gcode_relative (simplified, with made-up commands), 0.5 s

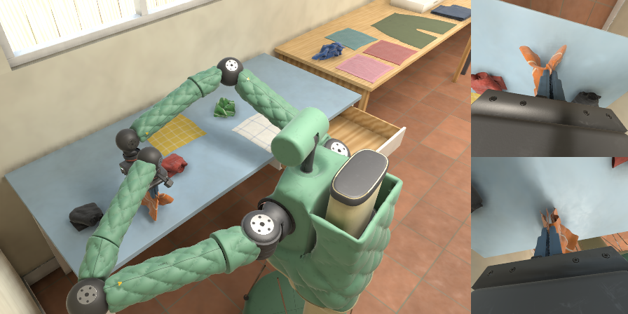R 642 286 932, -14 1 -99, -13 -99 0, 3. L 552 299 933, 14 -2 -99, 13 99 0, 3. Base. Camera -353 895 2031, 48 -58 -66, -78 -63 -1

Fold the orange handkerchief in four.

T1 G91 G1 X-8.2 Y-34.9 Z-18.2 A0.9 B0.1 C0.0 S5.7
T2 G91 G1 X-8.0 Y-35.3 Z-17.8 A1.1 B0.1 C0.0 S5.2
